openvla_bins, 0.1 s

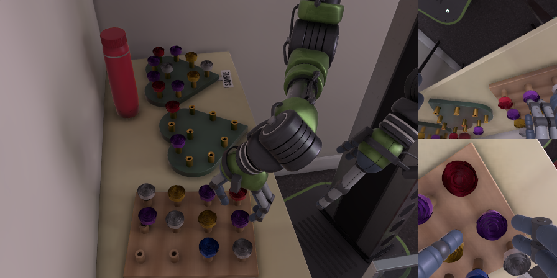R 64 137 777, 0 70 71, 90 31 -30, 50, tips 0 -34 145, 12 33 146, -12 33 146. L 249 72 743, -36 48 80, -51 61 -61, 126, tips 0 75 145, 12 -74 147, -12 -74 147. Base. Camera 744, 0 -70 -71

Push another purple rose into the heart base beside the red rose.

128 129 128 128 128 128 100 128 128 128 128 128 128 128 128 128 128 128 128 128 128 128 255 128 128 128 128 128 128 128 128 128 128 128 128
